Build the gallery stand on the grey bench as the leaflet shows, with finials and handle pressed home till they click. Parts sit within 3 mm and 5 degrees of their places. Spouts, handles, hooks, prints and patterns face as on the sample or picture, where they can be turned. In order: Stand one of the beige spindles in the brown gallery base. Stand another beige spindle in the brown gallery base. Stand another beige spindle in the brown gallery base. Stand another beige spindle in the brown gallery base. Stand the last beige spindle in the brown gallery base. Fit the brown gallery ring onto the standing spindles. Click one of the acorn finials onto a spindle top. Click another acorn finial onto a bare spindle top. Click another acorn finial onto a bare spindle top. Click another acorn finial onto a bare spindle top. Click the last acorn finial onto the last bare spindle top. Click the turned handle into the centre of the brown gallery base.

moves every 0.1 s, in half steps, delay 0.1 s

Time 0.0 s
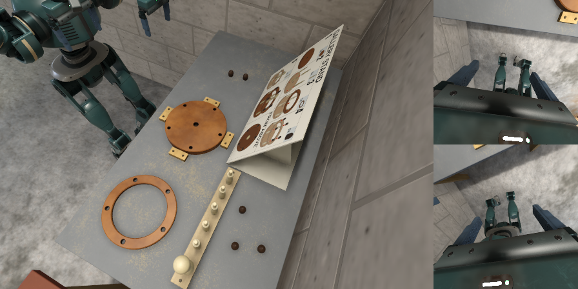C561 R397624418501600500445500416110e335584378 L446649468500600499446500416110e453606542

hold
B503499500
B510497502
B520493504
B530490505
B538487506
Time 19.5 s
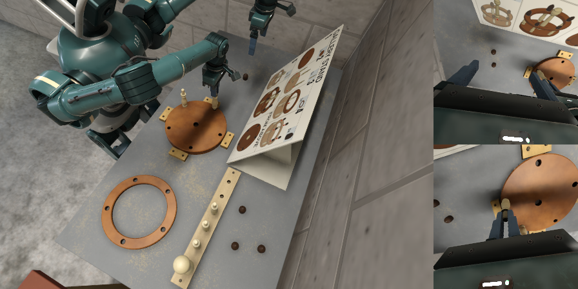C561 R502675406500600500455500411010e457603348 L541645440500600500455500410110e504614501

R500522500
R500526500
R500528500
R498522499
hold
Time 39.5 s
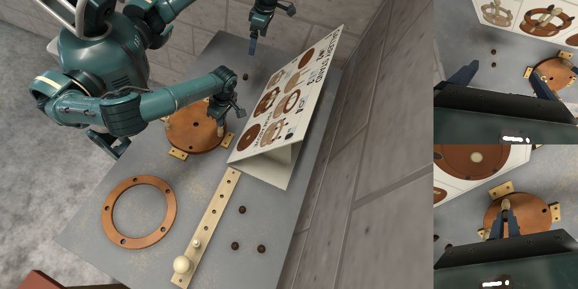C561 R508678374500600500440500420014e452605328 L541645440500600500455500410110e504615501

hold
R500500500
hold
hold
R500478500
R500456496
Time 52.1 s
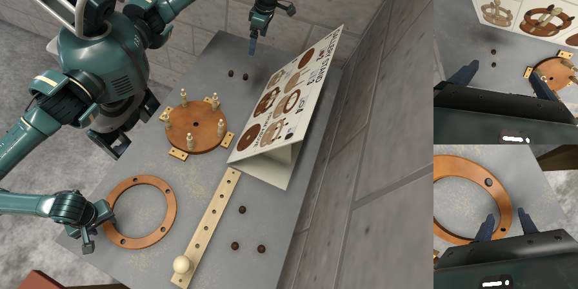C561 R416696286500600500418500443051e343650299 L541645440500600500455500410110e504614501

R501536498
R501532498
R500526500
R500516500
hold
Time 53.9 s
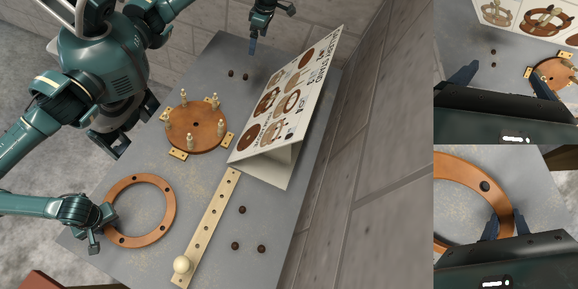C561 R417697287500600499418500443033e344648298 L541645440500600500455500410110e504614501

R528420546503496499500
R532428555501496498500
R535436561501494498500
R538442565
R540450569501496498500
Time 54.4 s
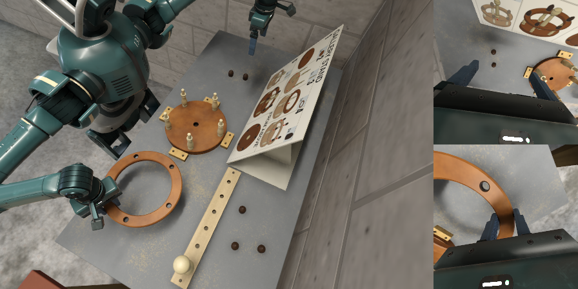C561 R426677301500600500421500439033e355639291 L541645440500600500455500410110e504614501

R542454573501494498500
R544460574
R545464577503496499500e574432487
R545468577503494499500
R546470578501494498500
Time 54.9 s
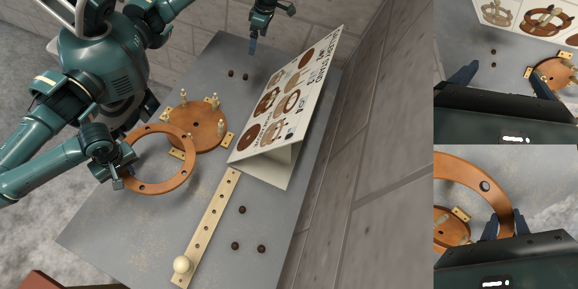C561 R437666321499600499424499436033e375622286 L541645440500600500455500410110e504614501

R547474580501496498500
R547478580503496499500e587436518
R547480580503496499500e586440524
R549484581501496498500e589446531
R549488581502494497500e588454537
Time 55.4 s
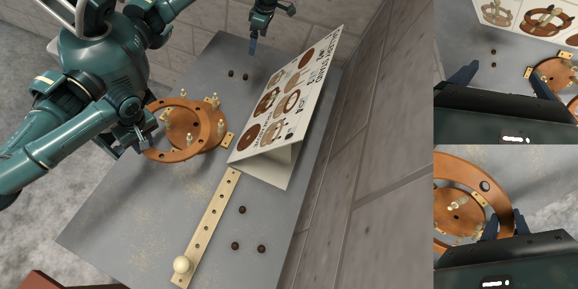C561 R450659343499600499426498432033e401605291 L541645440500600500455500410110e504614501

R549494581e583460544
R550502580503496499500e583468548 L500500500
R547510576501494498500e580478549
R534524556e561492535
R518534532e536504517
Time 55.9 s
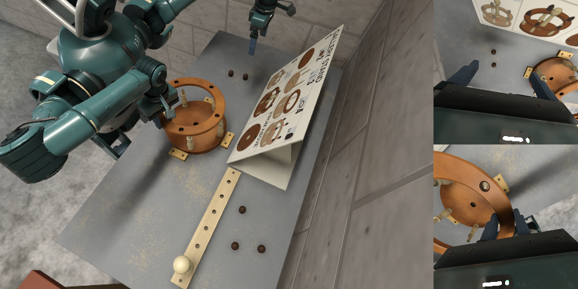C561 R463660365499600499430498429033e423597304 L542645440500600500455500410110e504614501

R510524511e514508504
R503508502e502506497
Re498502496
hold
R501500498503500499500
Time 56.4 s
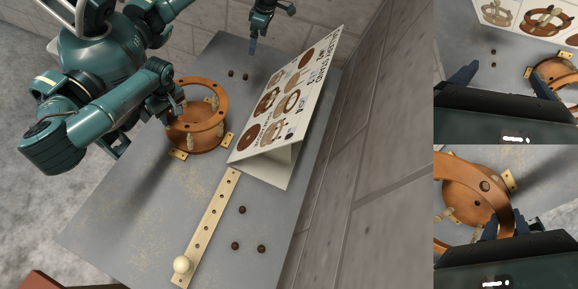C561 R464664367499600499430499429033e425598304 L541645440500600500455500410110e504614501

hold
hold
R502516501501498498500
R503532499
R501534498
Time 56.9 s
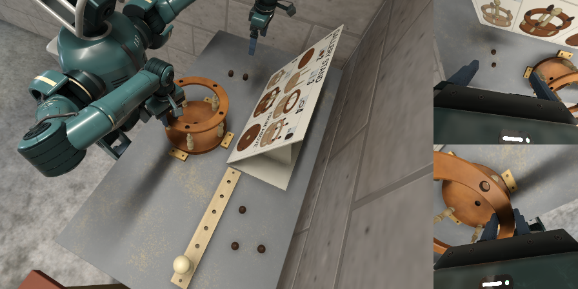C561 R464667367500600500430500428033e426600304 L541645440500600500455500410110e504614501

R501526498
R500520500
R500516500
hold
R500502500
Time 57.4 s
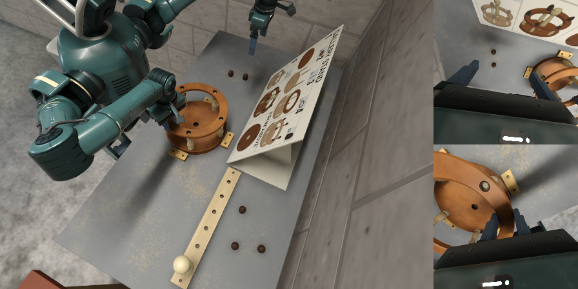C561 R465674367500600500430500428033e428603303 L541645440500600500455500410110e504614501

hold
hold
R500508500e501496505
R500518500
R500522500
R499522502
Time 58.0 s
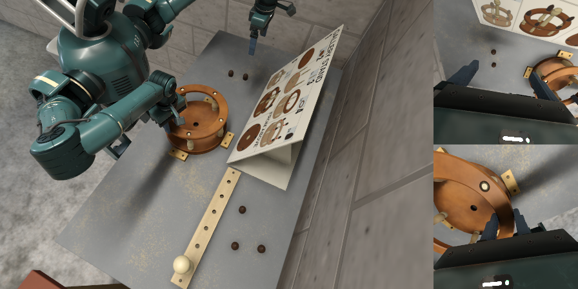C561 R465676366500600500430500428033e429603303 L541645440500600500455500410110e504614501

R499512502
hold
R500500500
hold
R500502500500500500518
hold
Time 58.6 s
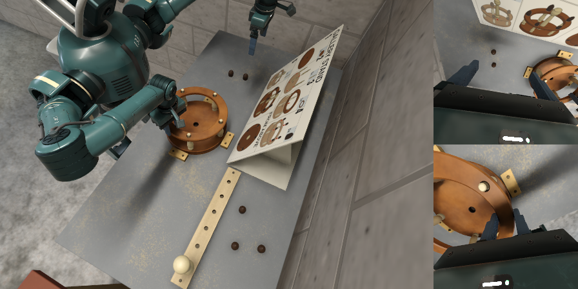C561 R465679367500600500430500428033e430604303 L541645440500600500455500410110e504614501

hold
R500500500
hold
hold
R500476500
R505456496
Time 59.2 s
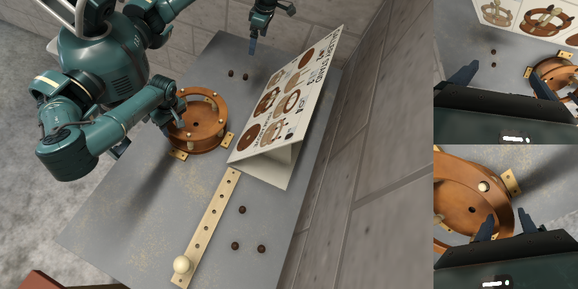C561 R464678367500600500430500428051e429603303 L541645440500600500455500410110e504614501

R520458479498498499500
R539470458498498499489
R558484439498498496500e485508486
R570494428496496495500e491512488
R574500421496496495500e497518489
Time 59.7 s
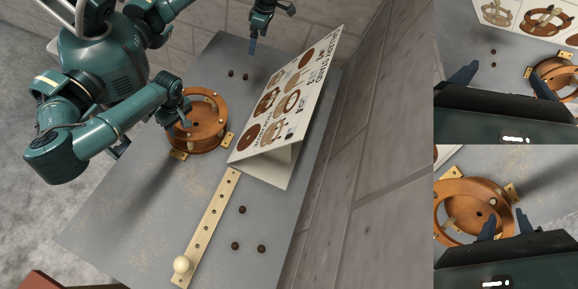C561 R474670356502600499432500427040e425604300 L541645440500600500455500410110e504614501

R575506419496496495500e504520490
R574510421496494495500e510522495
R576512422496494495500e514520499
R576514422494496494500
R574516421494496494500
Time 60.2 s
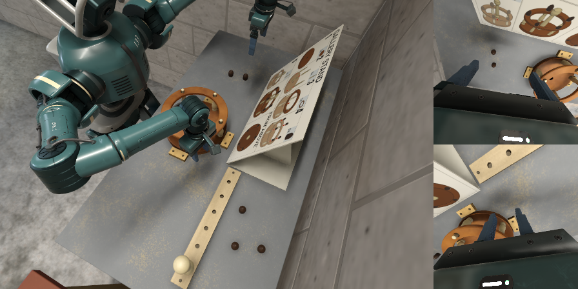C561 R495672334506600496435501424040e428610299 L541645440500600500455500410110e504615501

R573520423496496495500
R574524425496496495500
R574528425494496494500
R573534427494496494500
R571544431496494495500
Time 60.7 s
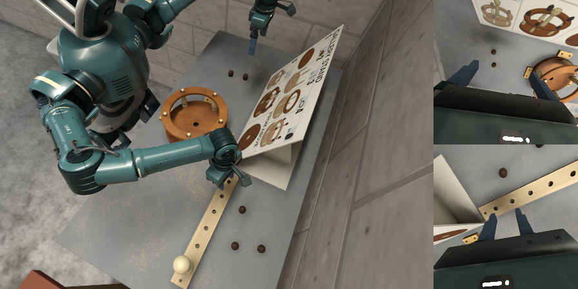C561 R514678313510599492438500422040e437619302 L541645440500600500455500410110e504614501

R563552440496494495500
R543556461496496495500
R524552480
R510532492498500496500
R503512499499500497500
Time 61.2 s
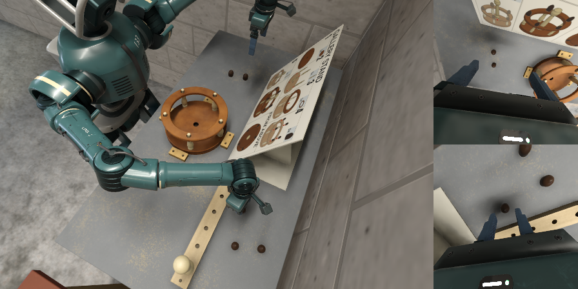C561 R526691300513599490440500420040e444628306 L541645440500600500455500410110e504614501

hold
hold
hold
hold
R503514502e504500505
R505528503
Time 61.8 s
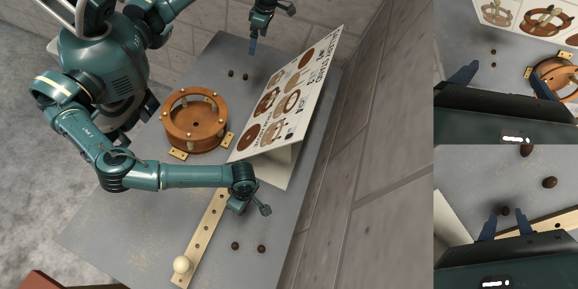C561 R526692301514598490440500420040e444629306 L541645440500600500455500410110e504614501

R505536503
R502536501
R500532500
R500526500
R502514501
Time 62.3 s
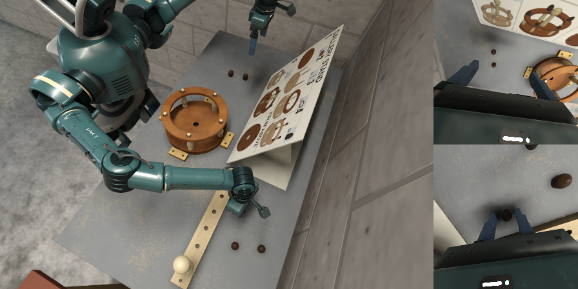C561 R527701301514599490440500420040e446633307 L541645440500600500455500410110e504614501

hold
R500500500
R500500500500500500460
hold
hold
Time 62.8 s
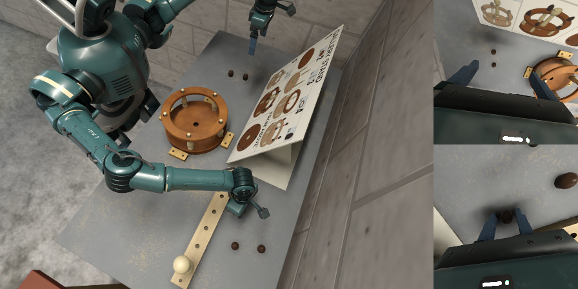C561 R527702301514599490440500420033e446633307 L541645440500600500455500410110e504614501

hold
hold
hold
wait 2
R498476503
R497450512
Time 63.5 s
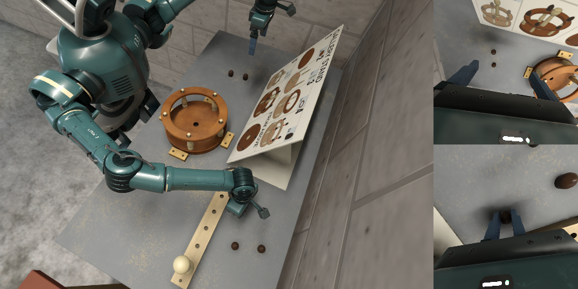C561 R527702301514599490440500420023e446632307 L541645440500600500455500410110e504614501

R491428530
R486418550
R481420566
R479428576
R478436582
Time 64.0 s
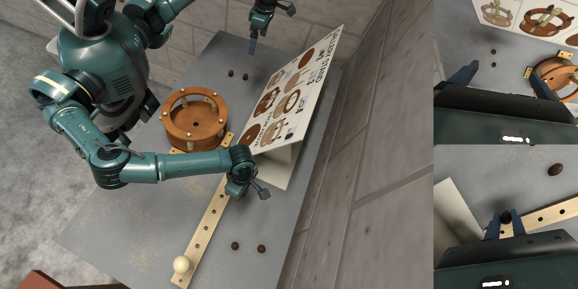C561 R524682314514598489440500420023e442619307 L541645440500600500455500410110e504614501

R476442589e497452517
R476448593
R473452594
R473456594
R474460597
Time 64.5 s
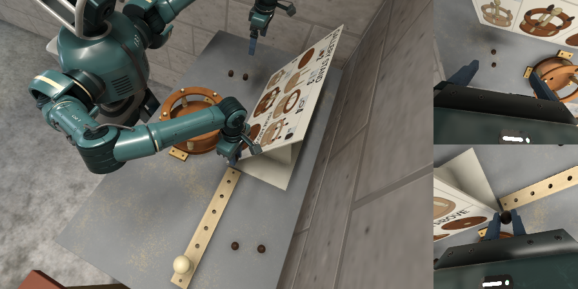C561 R517667339514598489440500420023e442608312 L541645440500600500455500410110e504614501

R476464598
R474468599
R472476600e512470545
R473486594
R482504568
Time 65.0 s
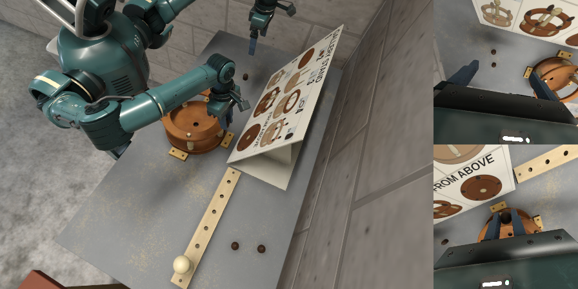C561 R510659366514598489441499420023e446601324 L541645440500600500455500410110e504614501

R489520540
R497518517
R500508504
hold
hold
